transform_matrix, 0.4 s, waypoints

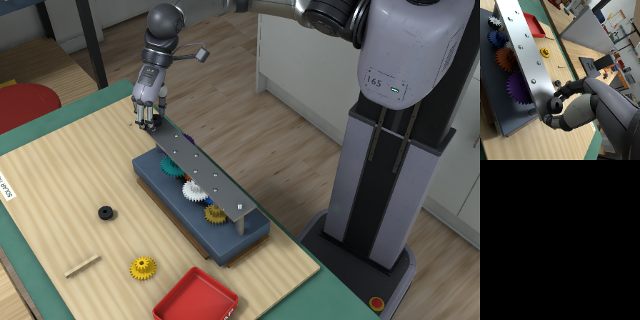R 410 -370 1009, -1 0 -100, 98 21 -1, 36, tips 12 15 104, 20 63 105, 5 63 105, -8 34 55. Base. Camera 928 239 1730, -54 -40 -74, -60 80 1
matrix: -0.208 0.978 -0.011 0.410 0.978 0.208 -0.004 -0.370 -0.002 -0.012 -1.000 1.009; gripper: 0.036; thumb: 0.012 0.015 0.104; index: 0.020 0.063 0.105; middle: 0.005 0.063 0.105; ring: -0.008 0.034 0.055
base: 0.000 0.000 0.000

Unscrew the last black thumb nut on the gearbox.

matrix: 0.724 0.690 -0.002 0.412 0.690 -0.724 0.001 -0.369 0.000 -0.002 -1.000 1.011; gripper: 0.035; index: 0.020 0.062 0.105; ring: -0.009 0.034 0.054
